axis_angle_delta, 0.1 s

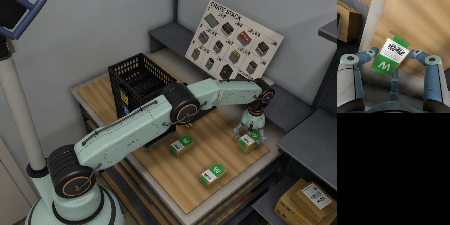R 678 -123 90, 1 0 -100, -1 100 0, 64, tips 0 -45 146, 31 22 146, -30 21 145. Base. Camera -100 -584 1091, 43 55 -71, 79 -61 0

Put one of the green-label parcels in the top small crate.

position: -2.4 2.8 4.0; rotation: -0.98 0.18 0.00 1.2; gripper: 4.9; thumb: 0.0 1.6 -0.3; index: -0.5 -1.3 -0.3; middle: 0.3 -1.0 -0.2
base: 0.0 0.0 0.0
